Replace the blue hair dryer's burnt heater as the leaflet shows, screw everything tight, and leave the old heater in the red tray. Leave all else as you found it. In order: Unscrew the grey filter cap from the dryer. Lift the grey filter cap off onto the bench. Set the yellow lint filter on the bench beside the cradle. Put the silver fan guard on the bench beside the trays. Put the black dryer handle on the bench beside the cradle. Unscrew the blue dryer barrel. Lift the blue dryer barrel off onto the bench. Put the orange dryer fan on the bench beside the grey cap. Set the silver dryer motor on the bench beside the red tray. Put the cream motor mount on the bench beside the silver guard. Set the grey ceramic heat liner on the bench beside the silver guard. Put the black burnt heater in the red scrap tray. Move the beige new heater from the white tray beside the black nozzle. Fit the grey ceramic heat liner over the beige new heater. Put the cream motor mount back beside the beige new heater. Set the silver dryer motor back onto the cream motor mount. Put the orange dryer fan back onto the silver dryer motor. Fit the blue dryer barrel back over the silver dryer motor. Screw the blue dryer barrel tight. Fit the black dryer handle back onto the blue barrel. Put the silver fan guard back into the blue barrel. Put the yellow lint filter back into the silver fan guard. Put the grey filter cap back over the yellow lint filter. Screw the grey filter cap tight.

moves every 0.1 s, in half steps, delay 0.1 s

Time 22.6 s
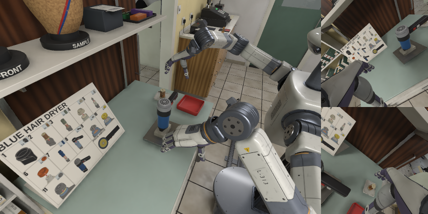C540 R524608445500600500410500543096t515488623i521606624m504606625r487607622l472604602e609581486 L523612328500600500590500457096t515512623i521394624m504394625r487393622l472396602e587614267

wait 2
Ri501500500r500489501l500498501
Ri502500500m501500500r500458494l502476507
Rm502500500r502436467l506446496
Rm502500500r503448447l507438468
Ri501500500r502475456l504462454
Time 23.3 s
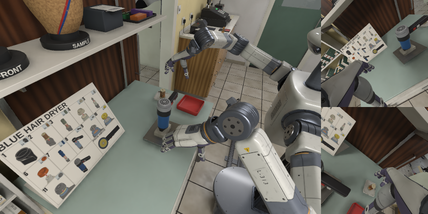C540 R524608445500600500410500543096t515488623i523605624m505606625r488564614l474578609e609581486 L523612328500600500590500457096t515512623i521394624m504394625r487393622l472396602e587614267

Rl502488462
Rl500500484
Rr500501495l501500495
R500496500 L500496500
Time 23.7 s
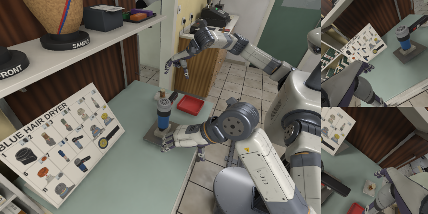C540 R524608445500600500410500543096t515488623i524605624m506606625r490539571l479539562e609581486 L523612328500600500590500457096t515512623i521394624m504394625r487393622l472396602e587614267

R500488500e500488500 L500488500e500488500
R500476500l500500499e500476500 L500476500e500476500
R500464500e500462500 L500464500e500464500
R500454500e500456500 L500454500e500454500
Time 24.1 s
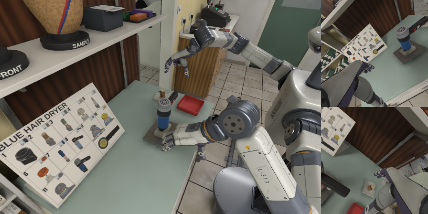C540 R524606445500600500410500543096t515488623i524605624m506606625r490540567l479539560e609579486 L522610328500600500590500457096t515512623i521394624m504394625r487393622l472396602e587611267

R500442500e500448497 L500442500e500442500
R500446500e500450497 L500446500e500446500
R502452499e502454499 L500450500e500450500
R500460500e500458500 L500458500e500458500
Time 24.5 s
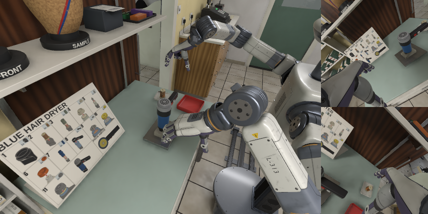C540 R524596445500600500410500544096t515488623i524605624m506606625r490540566l479539560e609570486 L522600328500600500590500457096t515512623i521394624m504394625r487393622l472396602e587601267

R500456500e500458500 L500456500e500456500
R500456500e500458500 L500458500e500458500
R500458500e500458500 L501458502e500458500
R500460500e500458500 L500460500e500460500
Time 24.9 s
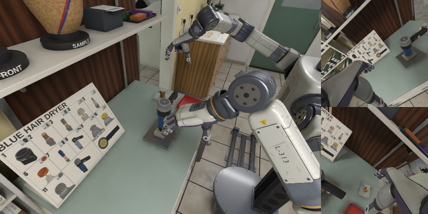C540 R524588445500600500410500543096t515488623i524605624m506606625r490540566l479539560e609561486 L522591328500600500590500457096t515512623i521394624m504394625r487393622l472396602e587593267

R500460500e500458500 L500460500e500460500
R500460500e498458501 L500460500e500460500
R500456500e498456501 L500454500e500456500
R500452500e500452500 L500452500e500454500
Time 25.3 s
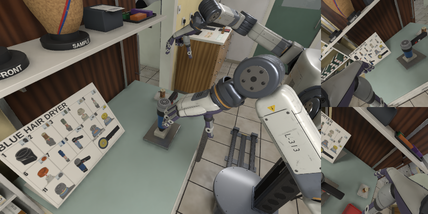C540 R524580445500600500410500543096t515488623i524605624m506606625r490540566l479539560e609553486 L523584328500600500590500457096t515512623i521394624m504394625r487393622l472396602e587585267

R500454500e500454500 L500454500e500456500
R500454500e500454500 L500456500e500456500
R500454500e500454500 L500456500e500454500
R500454500e500454500 L500456500e502454499
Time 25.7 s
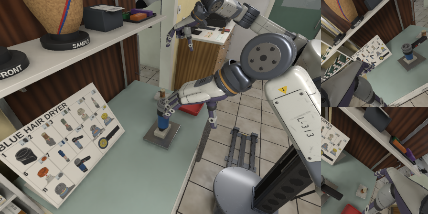C540 R524571445500600500410500543096t515488623i524605624m506606625r490540566l479539560e609544486 L523574328500600500590500457096t515512623i521394624m504394625r487393622l472396602e587576267

R500456500e500454500 L500456500e500456500
R500464500e500458503 L500462500e500464500
R500476500e500468503 L500474500e498476501
R500488500 L500488500
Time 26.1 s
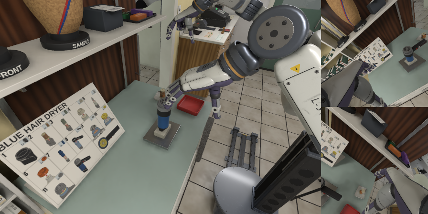C540 R524562445500600500410500543096t515488623i524605624m506606625r490540566l479539560e609536486 L523566328500600500590500457096t515512623i521394624m504394625r487393622l472396602e587567267

hold
hold
hold
hold
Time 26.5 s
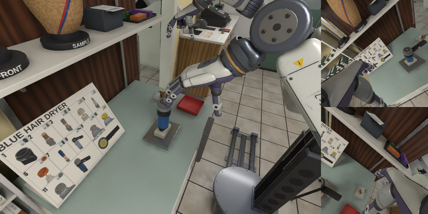C540 R524561445500600500410500543096t515488623i524605624m506606625r490540566l479539560e609534486 L523565328500600500590500457096t515512623i521394624m504394625r487393622l472396602e587566267

hold
B500505500
B500515500
B500527500
B500538500
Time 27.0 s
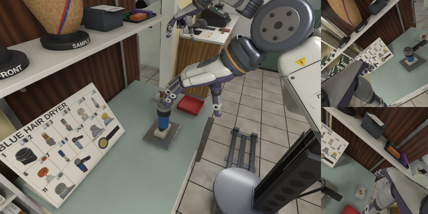C540 R523561443500600499410500544096t515488623i524605624m506606625r490540566l479539560e608534484 L522564326500600499590500457096t515512623i521394624m504394625r487393622l472396602e586566265

B500547500
B500556499
B500562499
B500566499
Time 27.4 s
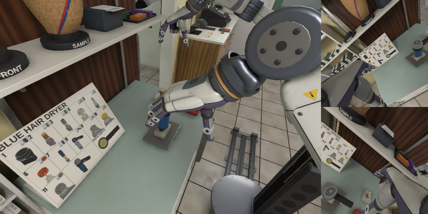C540 R514561424500600500410500544096t515488623i524605624m506606625r490540566l479539560e600534467 L512565307500600500590500457096t515512623i521394624m504394625r487393622l472396602e578566249

B500568500
B500568500
B500566500
B500563499
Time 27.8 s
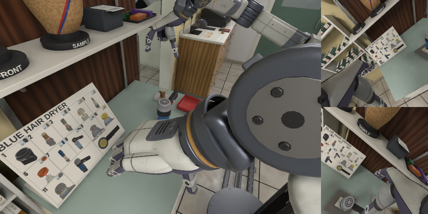C540 R501561398500600500410500544096t515488623i524605624m506606625r490540566l479539560e588534442 L499565281500600500590500456096t515512623i521394624m504394625r487393622l472396602e565566223

B500557499
B500549500
B500540500
B500530500
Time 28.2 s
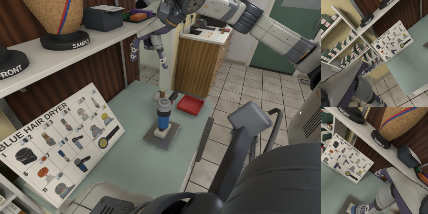C540 R491561377500600500410500544096t515488623i524605624m506606625r490540566l479539560e578534420 L489565260500600500590500456096t515512623i521394624m504394625r487393622l472396602e554566202

B500519500
hold
hold
hold
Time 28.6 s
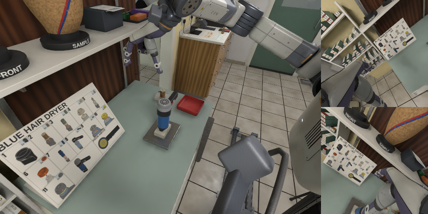C540 R488561371500600500410500544096t515488623i524605624m506606625r490540566l479539560e574534412 L486565253500600500590500456096t515512623i521394624m504394625r487393622l472396602e550566193

hold
hold
hold
hold
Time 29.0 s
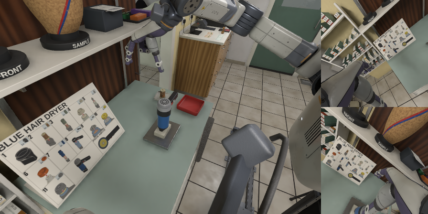C540 R489561372500600500410500544096t515488623i524605624m506606625r490540566l479539560e574534412 L487565255500600500590500456096t515512623i521394624m504394625r487393622l472396602e551566194

hold
hold
L505514514509498499500
L508532526518494495500
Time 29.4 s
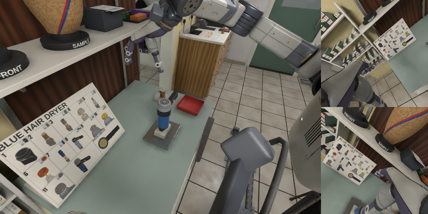C540 R489561372500600500410500544096t515488623i524605624m506606625r490540566l479539560e574534412 L487565255500600500590500456096t515512623i521394624m504394625r487393622l472396602e551566194

L512552538530490491500
L515560546535490490500
L519566551538488488500
L520564552538488488500
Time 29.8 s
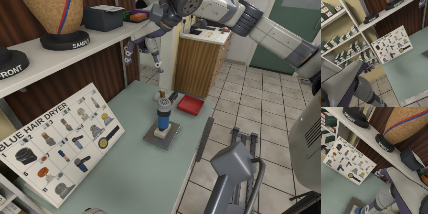C540 R488561372500600500410500544096t515488623i524605624m506606625r490540566l479539560e574534412 L489574263504598519592503462096t515512623i521394624m504394625r487393622l472396602e550579195

L520566552538488488500
L520566552539488490500
L519566551538488488500
L519566551538488488500
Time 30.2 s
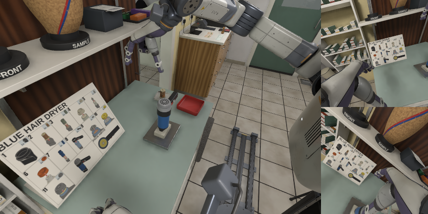C540 R489561372500600500410500544096t515488623i524605624m506606625r490540566l479539560e574534412 L493587274509589544596505471096t515512623i521394624m504394625r487393622l472396602e554599201

L517566552536488489500
L521568554537488491500
L521568554537488491500
L520568552537490491500
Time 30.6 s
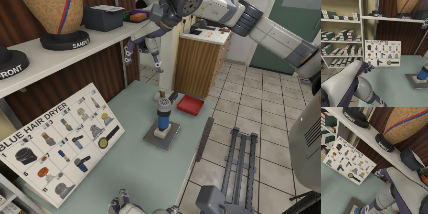C540 R488561372500600500410500544096t515488623i524605624m506606625r490540566l479539560e574534412 L497599285510575566598504480096t515512623i521394624m504394625r487393622l472396602e564617209

L519566551536490489500
L516562547535490490500
L513550540527490490500
L512538531520492493500
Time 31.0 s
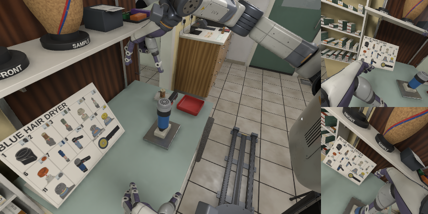C540 R488561372500600500410500544096t515488623i524605624m506606625r490540566l479539560e574534412 L500611295510556582599502487096t515512623i521394624m504394625r487393622l472396602e578632221

L506520515512496496500
hold
hold
hold
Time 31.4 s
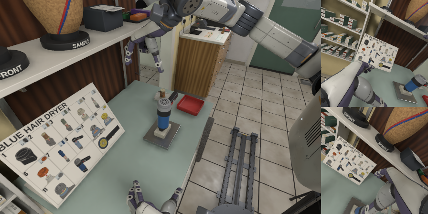C540 R489561372500600500410500544096t515488623i524605624m506606625r490540566l479539560e574534412 L501614298509550586599500490096t515512623i521394624m504394625r487393622l472396602e585637226

L500500500
hold
R500502497497500500500
R499504491493500500500
R497510482483500500500
R496514471472500502500e499512508
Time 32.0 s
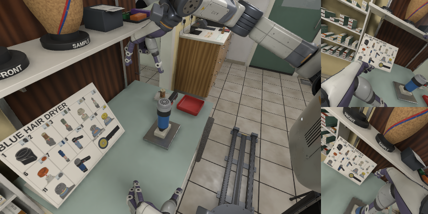C540 R489561371500600498410501544096t515488623i524605624m506606625r490540566l479539560e574534412 L501614298509550586599500490096t515512623i521394624m504394625r487393622l472396602e585637226

R498516460461500500500e502516513
R499514450451502500500e504518517
R499510440440504498500e503526518
R500504431430506498500e503530522
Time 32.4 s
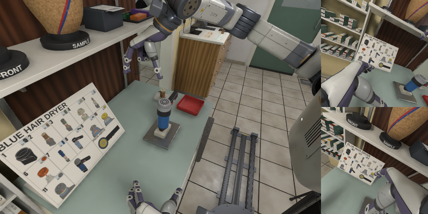C540 R488564363500597475410511543096t515488623i524605624m506606625r490540566l479539560e574537415 L501614298509550586599500490096t515512623i521394624m504394625r487393622l472396602e585637226

R502494427421508495500e506536525
R502478427410514490500e507542527
R503460432401518484500e510546527
R501440446392522479500e511550529
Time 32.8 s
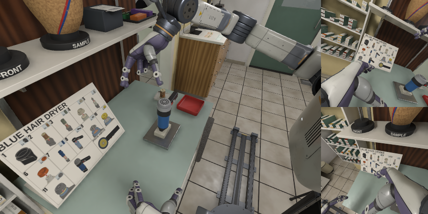C540 R488562347500572431413535536096t515488623i524605624m506606625r490540566l479539560e575544419 L501614298509550586599500490096t515512623i521394624m504394625r487393622l472396602e585636226

R498424462386524473500e514554530
R492408489377528464500e518558532
R484400516370530457500e519560531
R476398542367532450500e520556528
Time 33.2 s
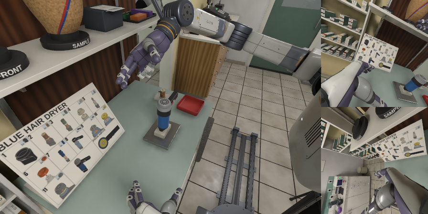C540 R488546338493507401427567510096t515488623i524605624m506606625r490540566l479539560e577553424 L501614298509550586599500490096t515512623i521394624m504394625r487393622l472396602e585637226

R472402544364528439500e513548518
R471414532366520428500e503534508
R469434522366510421500e495520496
R463460521366506414500e490518490
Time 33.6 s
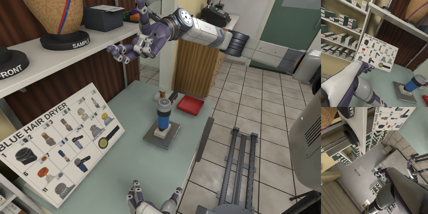C540 R482524346463437432454576454096t515488623i524605624m506606625r490540566l479539560e580562428 L501614298509550586599500490096t515512623i521394624m504394625r487393622l472396602e585636226

R461476538365506409500
R470478565367506415500
R484470595369510426500
R500468610372512436500e519496521
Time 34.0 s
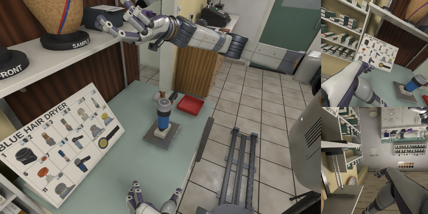C540 R473518356421439496484528405096t515488623i524605624m506606625r490540566l479539560e579563427 L501614298509550586599500490096t515512623i521394624m504394625r487393622l472396602e585636226

R511476610375514441500e521490522
R522490597379512446500e523488523 Le503500500
R530506584380512448500e525490522
R537518569386512453500e525490522
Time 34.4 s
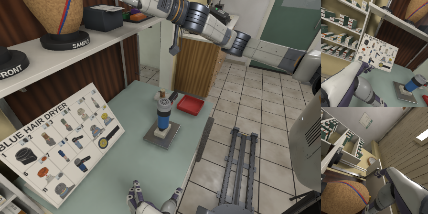C540 R474515378407491535473456415096t515488623i524605624m506606625r490540566l479539560e583562431 L501614298509550586599500490096t515512623i521394624m504394625r487393622l472396602e585636226

R542524559393514456500e522490517 Le498498497
R546532548401518460500e523490518
R546556541411520457500e519496516 Le503494498
R537604535423522449500e516512513
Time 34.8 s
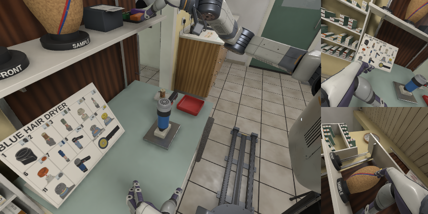C540 R482522390415544529448422465096t515488623i524605624m506606625r490540566l479539560e587560435 L501614298509550586599500490096t515512623i521394624m504394625r487393622l472396602e585637226

R527662535438524436500e518526515
R526714530452524426500e515538511
R535724525466522424500e518544512
R548708515474520428500e516542508
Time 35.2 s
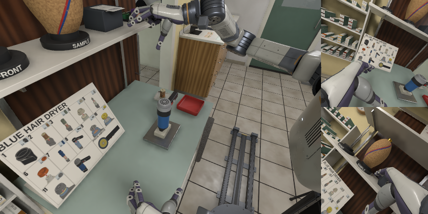C540 R489551396443581513419442507096t515488623i524605624m506606625r490540566l479539560e591564438 L501614298509550586599500490096t515512623i521394624m504394625r487393622l472396602e585636226

R556672510481516438500e515536507
R558640506485514447500e510530503
R551606503489510456500e511522505
R541576503492508469500
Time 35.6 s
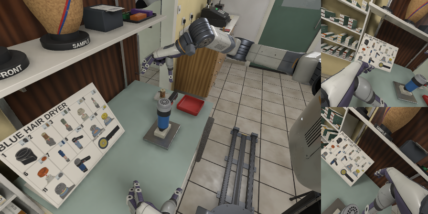C540 R501587398484599503404483523096t515488623i524605624m506606625r490540566l479539560e594572439 L501614298509550586599500490096t515512623i521394624m504394625r487393622l472396602e585636226

R526548502495504479500
R513522501497502490500
R504508499
hold
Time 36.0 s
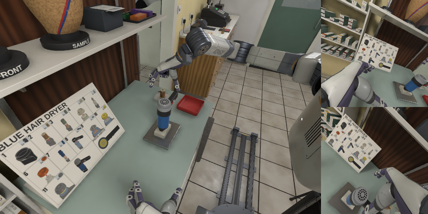C540 R507598398500600500404500527096t515488623i524605624m506606625r490540566l479539560e595574440 L501614298509550586599500490096t515512623i521394624m504394625r487393622l472396602e585636226

hold
hold
R500510500t500506501i500491501m500493500
R500522500t500512501i500487501m500488500
R500536500t500508501i500493501m500488500
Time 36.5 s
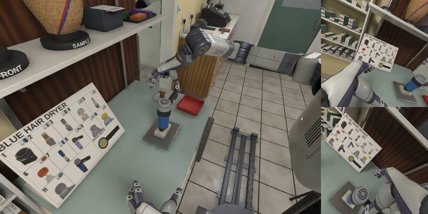C540 R507599398500600500404500527096t515489623i524603625m506605625r490540566l479539560e595575440 L501614298509550586599500490096t515512623i521394624m504394625r487393622l472396602e585636226

R498538501t500506500i500496500m500495500
R500532500i500499500
R500520500501500502500t500512501i500493500m500496500r500501498l500500499
R500510500t500502500i500499500m500498500r500501500l501500500
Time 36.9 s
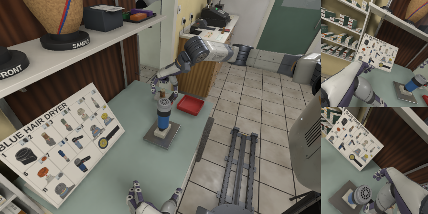C540 R507606398500600500404500527080t515499624i524593626m506595625r490540566l479539560e596578440 L501614298509550586599500490096t515512623i521394624m504394625r487393622l472396602e585636226

Rt500513501i500495501m500493500r500500499l500500499
Rt500496500i500502500m500501500r500500501l500500501
Rm500501500
Rt500493499
